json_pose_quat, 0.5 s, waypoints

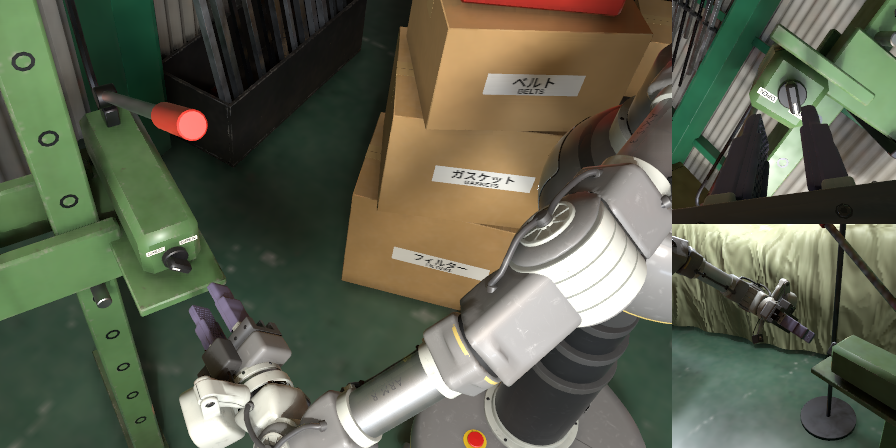R 419 470 882, 88 -47 -10, 27 66 -70, 28. Camera 82 814 1606, 30 -57 -76, -84 -54 7
{"arm": {"position": [0.419, 0.470, 0.882], "rotation": [0.538, -0.110, 0.735, -0.398], "gripper": 0.028}}

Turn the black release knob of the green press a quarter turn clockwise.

{"arm": {"position": [0.490, 0.445, 0.873], "rotation": [0.539, -0.113, 0.734, -0.397]}}
